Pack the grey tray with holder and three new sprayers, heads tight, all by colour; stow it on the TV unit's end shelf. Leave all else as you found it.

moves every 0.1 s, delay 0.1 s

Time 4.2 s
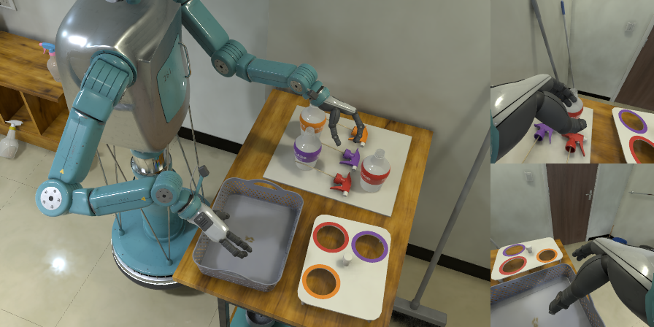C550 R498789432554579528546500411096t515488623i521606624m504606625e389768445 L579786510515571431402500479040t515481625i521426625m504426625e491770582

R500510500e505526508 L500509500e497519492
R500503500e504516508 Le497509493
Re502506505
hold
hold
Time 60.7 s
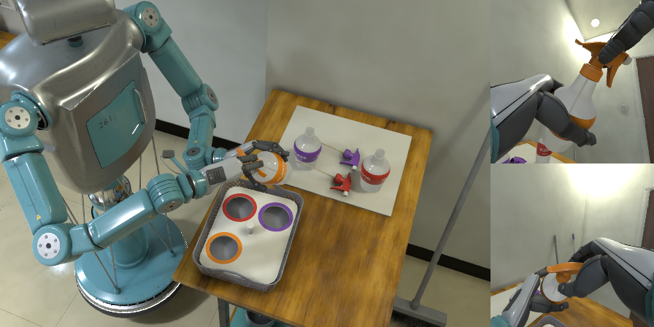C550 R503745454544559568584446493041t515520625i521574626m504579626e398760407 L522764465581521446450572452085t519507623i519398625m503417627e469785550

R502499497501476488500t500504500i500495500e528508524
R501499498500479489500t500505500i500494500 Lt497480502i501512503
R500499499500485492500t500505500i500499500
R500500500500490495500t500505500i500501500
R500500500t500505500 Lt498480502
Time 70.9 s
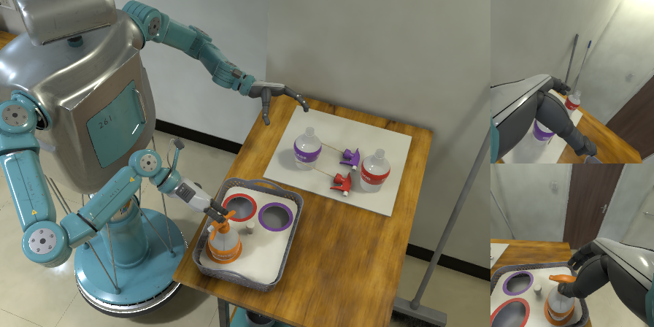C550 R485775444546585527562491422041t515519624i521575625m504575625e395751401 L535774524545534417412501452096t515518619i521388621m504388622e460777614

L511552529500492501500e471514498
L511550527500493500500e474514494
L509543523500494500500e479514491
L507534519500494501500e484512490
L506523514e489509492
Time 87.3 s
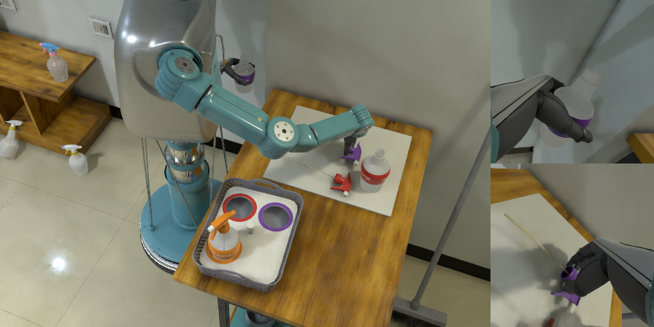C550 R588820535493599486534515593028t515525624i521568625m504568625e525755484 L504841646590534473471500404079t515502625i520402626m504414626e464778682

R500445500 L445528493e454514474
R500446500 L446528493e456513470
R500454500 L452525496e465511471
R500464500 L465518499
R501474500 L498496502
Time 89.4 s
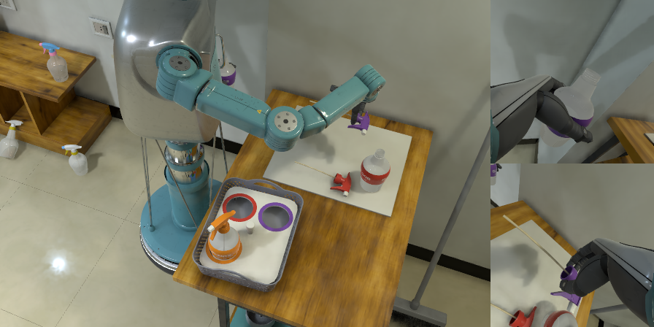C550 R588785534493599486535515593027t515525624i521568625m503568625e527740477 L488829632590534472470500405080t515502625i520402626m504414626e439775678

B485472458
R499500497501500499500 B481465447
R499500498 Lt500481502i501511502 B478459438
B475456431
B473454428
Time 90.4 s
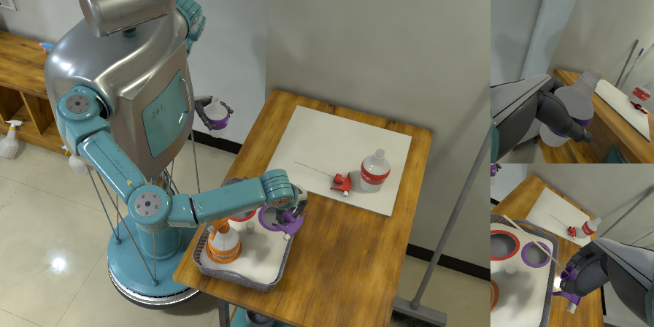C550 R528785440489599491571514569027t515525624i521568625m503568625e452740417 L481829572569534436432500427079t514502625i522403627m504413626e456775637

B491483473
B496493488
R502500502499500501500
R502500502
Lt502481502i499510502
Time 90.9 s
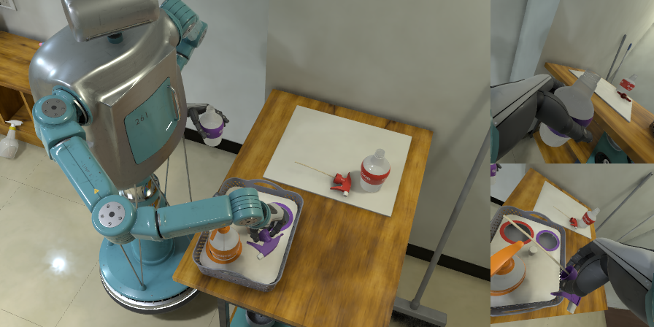C550 R516785430488599491576515564027t515525624i521568625m503568625e434740410 L477829564564534431427500431079t514502625i522403627m504413626e458775628

hold
hold
hold
R501495500500499497500 L503495503497501499500
R502489500499498493500 L506488506493502499500
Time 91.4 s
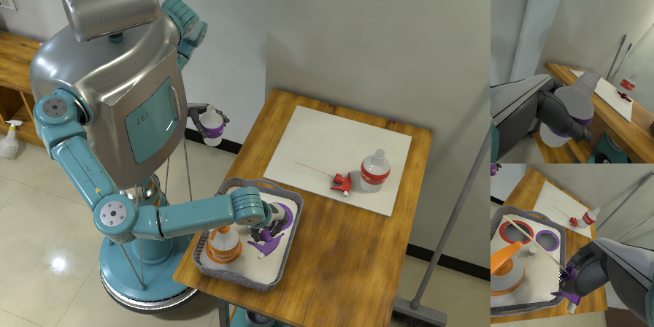C550 R516785430488599491576515564027t515525624i521568625m503568625e435740410 L478829565564533431427499432079t516502625i521401626m504413626e458775628

R503482501499497488500 L511478510487504498500
R504476501499496484500 L518470514481504497500
R505473501499495481500 L531464515475502497500
R505473501499494481500 L543462514470497499500
R505473501499494481500 L554468512470489502500
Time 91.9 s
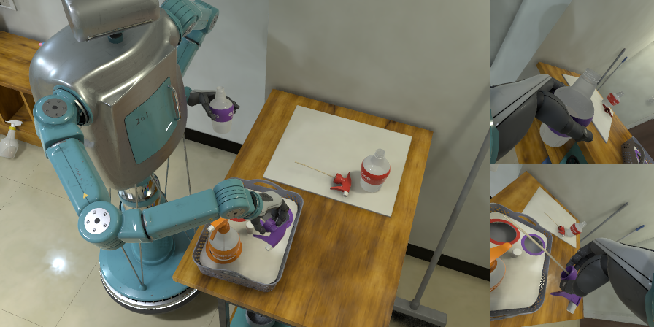C550 R519774430515598489572496569027t515525624i521568625m503568625e428740406 L488813571562506422424481438079t516501625i521401626m504413626e468765634

R505473500499494481500 L559477511471482505500
R505473500499495481500 L556486511473476507500
R505473500499495480500 L550493510475474509500
R505473501499494480500 L543498508476473511500
R506474500499494481500 L537501506476474512500
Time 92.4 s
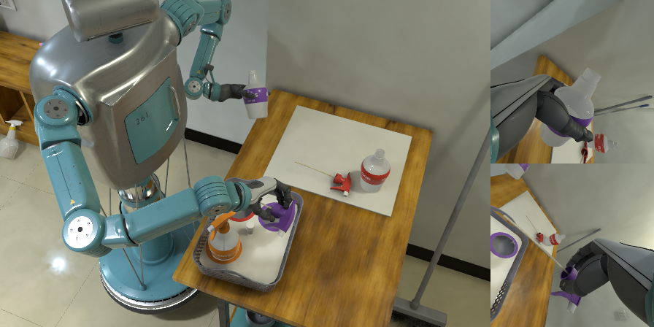C550 R523759430550586491559474576027t515525624i521568625m503568625e420742402 L518803578587482454453441434079t516501625i521401626m504413626e479758635

R506474500499495481500e492504498 L529505502475475514500
R506474501499495481500 L522507497475477516500
R506474500499495481500 L516507492474479517500t499482502i499512502
R506474500499494480500 L512507487474481518500e509507491
R506475500499494480500 L507506480473483519500
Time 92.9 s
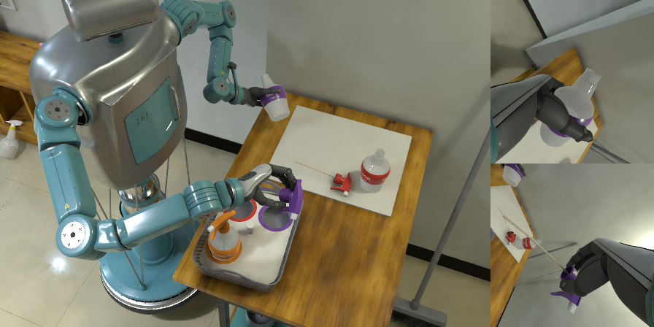C550 R527743431577563496539458582027t515525624i521568625m503568625e416745402 L531807578600498502499408460079t515502625i521402626m504413626e482763631

R507475500499495481500 L502504474472485520500
R507475500498495481500 L498501468472487521500
R507474501498495480500 L495498464471489521500
R508475500499495480500 L491493459471491522500
R508475500499494480500 L488487456471493523500
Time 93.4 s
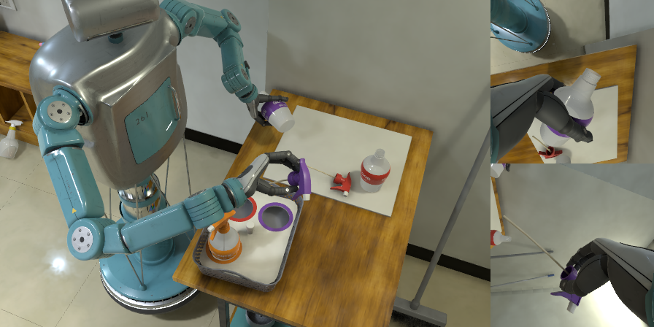C550 R532728431595532503514450586027t515525624i521568625m503568625e419753406 L531809563590540517538409515079t515502625i521403626m504413626e486769624

R508475500498494481500 L485480453471496523500e503517481
R508475501498495481500 L482475450470498523500e503518478
R508475500498495481500 L478469449471500523500e505518474
R508477500499495482500 L476463451472502524500e508517470
R506482500499497485500 L475458454473503525500e510515468
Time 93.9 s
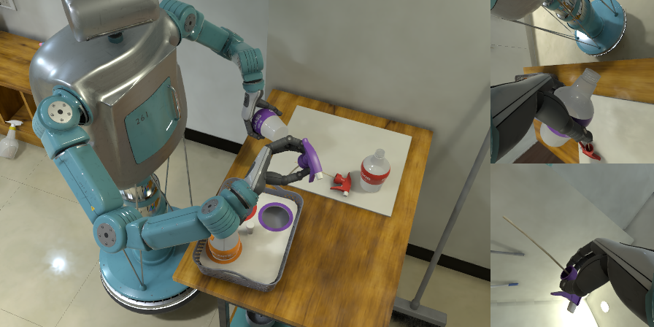C550 R536714432599498514487452587027t515525624i521568625m503568625e431759416 L521797536564576489567452557079t515502625i521403626m504413626e488778613

R504488501499498490500 L474454458475504526500e512513466
R502493500500499495500 L472450463477505526500e513509464
L472447466480506527500e514506462
L473445470484505530500e518501459
L475444473488505533500e519498458
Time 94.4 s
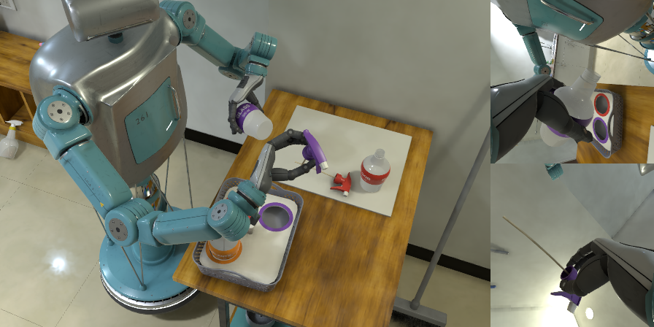C550 R537709432598485516479455586027t515525624i521568625m503568625e437758420 L505770514522585451580514559079t515502625i521403626m504413626e495783594

L479447476494503536500e519494460
L484452477500501537500e517492463
L491462476507499536500e515490467
L498471475512496534500e512490473
L503481473516493533500
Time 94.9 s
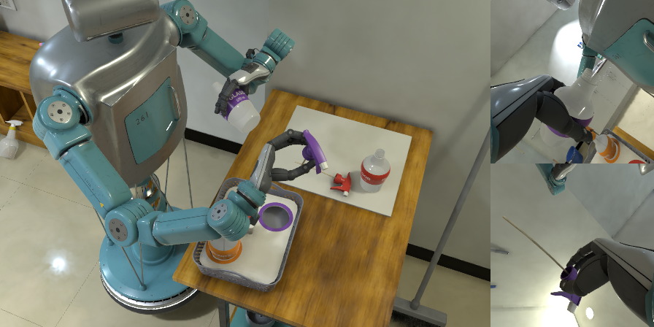C550 R537709432598485516479454586027t515525624i521568625m503568625e437758420 L494744500462579451550561561079t515502625i521403626m504413626e507778571

L506489472519491531500
Ri500489497m501496499 L511497470521488528500
L514504468522486526500
L517510467523484525500
L519515467524483523500
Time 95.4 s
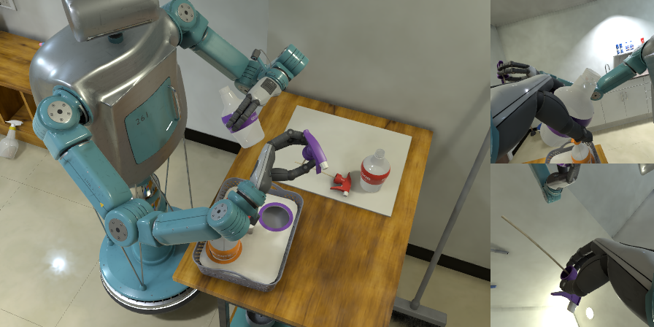C550 R537709432598486516479454586027t515525624i522567625m504568625e437758420 L498742486434567467508550586079t515502625i521403626m504413626e510775565

L522521469524481522500
L524526471524479521500
R499503502 L527532473523478519500
R499506503 L529536474523477517500e498500493
R499510504 L530540476523476515500
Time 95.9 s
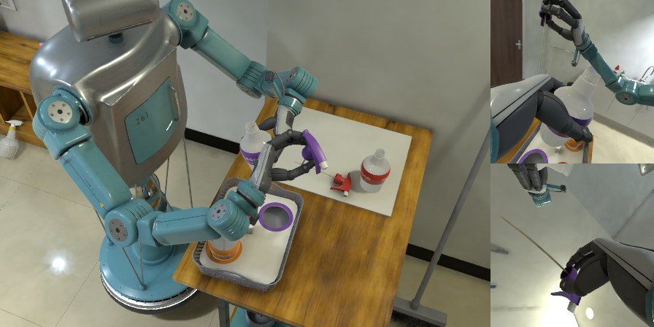C550 R537710432598486516479454586027t515525624i522567625m504568625e437758420 L510754470421552467463504593079t515502625i521403626m504413626e511772561

R498513506 L529541478522476514500
R497514507 L526536482519478511500
R498513507 L521529486516482509500
R498511505 L515520490512488506500
R499508504 L509513494507493504500
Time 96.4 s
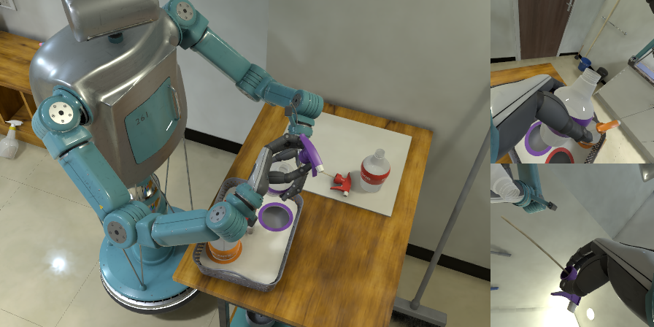C550 R536716435598485516479454586027t515525624i522567625m504568625e435763422 L524772459424547455437463568079t515502625i521403626m504413626e511771556

R499504502 L504506497503496501500
hold
hold
hold
R500499499500500501500 L501499500t501481502i500510502
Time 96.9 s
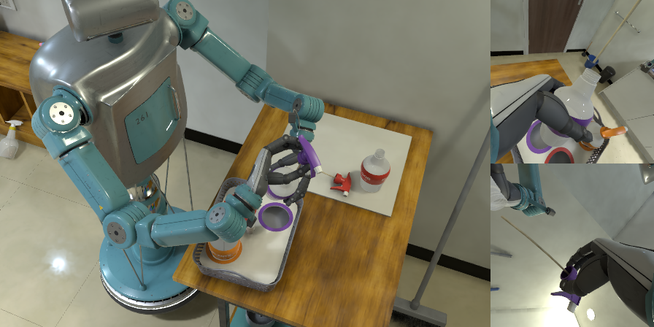C550 R536718436598485516479454586027t515525624i522567625m504568625e434765423 L525774458425548454434459563079t515502625i521403626m504413626e511770554

R500497498501500502500t502515497 L501498499
R500495497501500503500 L501495498
R500494496501500503500 L501493497
R501495498501500502500 L501491497
R501499500501500502500 L502490496
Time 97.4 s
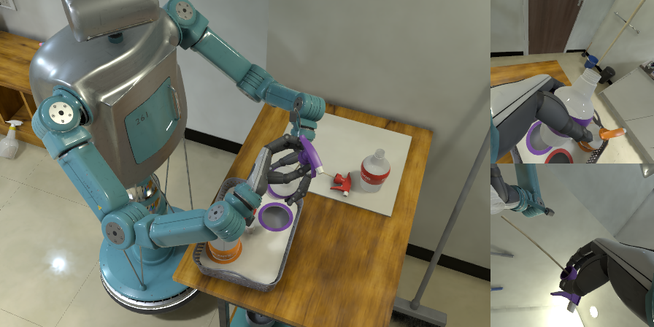C550 R536716435598489516481452586028t515525624i522567625m504568625e434763421 L526772457425548454434459563079t515502625i521402626m504413626e512769553

L502489495
R500503501e497501498 L502488495
R499510504e496505500 L502488495
R499517506e494511504 L502488495e507489497
R498525510e493517508 L502489496501500501500e508487499
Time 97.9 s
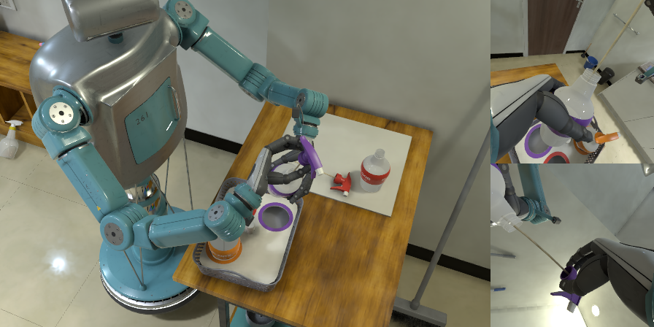C550 R536719436598491516481452585027t515525624i522567625m504568625e433764421 L527766455425548454434459563079t515502625i521402626m504413626e513765550

R496531513e490520511 L502490497e507488499
R496530514e490519511 L502491496
R496525512 L501492497
R497518509 L501494498
R498512506 L501496498
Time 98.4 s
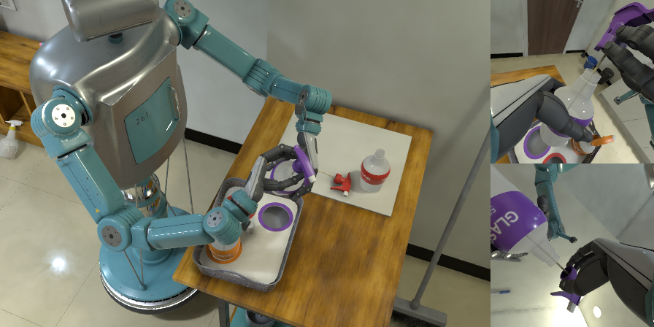C550 R534733442598490516482451585027t515525624i522567625m504568625e429773426 L528761453425548454435458563079t515502625i521402626m504413626e516760549

R499506503
Rt503515496i499489497
hold
hold
hold
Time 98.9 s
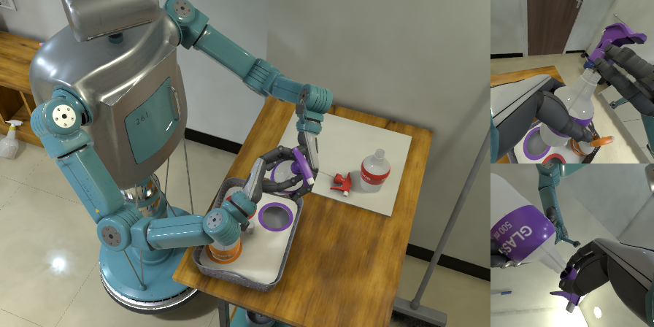C550 R534735443598490516481451585027t517525624i522567625m504568625e427775427 L528760452425548454435458563079t515502625i521402626m504413626e516759548

R500502500 L500499500
R499505501
R499506502 L500497499
R499506503 L500496498
R499506503 L501496498
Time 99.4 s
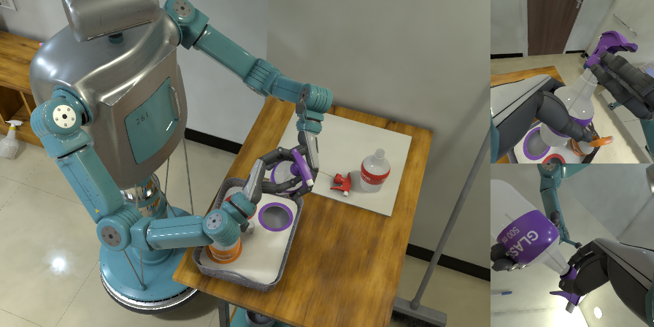C550 R533737444598490516481452586027t517525624i521567625m504568625e427776428 L528759452425548454435458563079t515502625i521402626m504413626e517759548

R499505503 L501497499
R499504502 L500497499499499500500
R499504502
R500503502500503502500
R500502502499507504500
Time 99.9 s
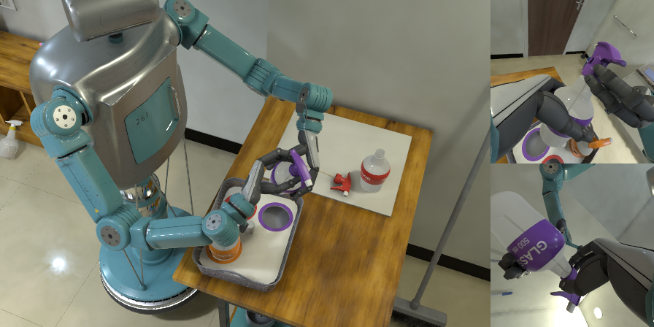C550 R533739445598490515482452586028t516525624i521567625m504568625e426777429 L528758452425547453434458563079t515501625i521402626m504413626e517758547

R500502503498512507500
R500501504497516508500e481495481
R500501503497515507500
R500501502498511506500
R500502502499510506500
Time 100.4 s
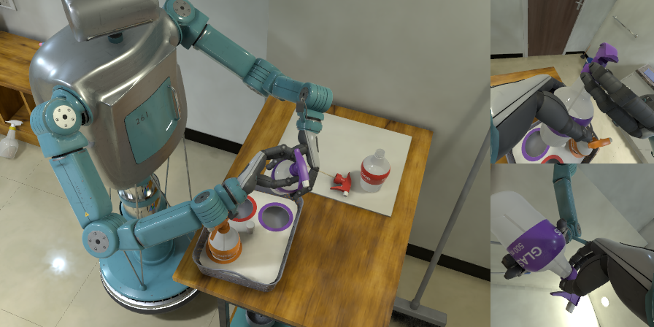C550 R533739445600501493507454589028t516525624i521567625m504568625e419776422 L528758452425547453434458563079t514501625i521402626m504413626e517758548

R500502502499509505500e493480478
R499501504498507504500 L500498500
R500501504499507504500t502512497i499492498m500497499e502505505
R500502502500505503500t501505499i500497499m500499499e502506506
R500502500t501500500i500501500m500501500 Lt504482502i499511502m500510499
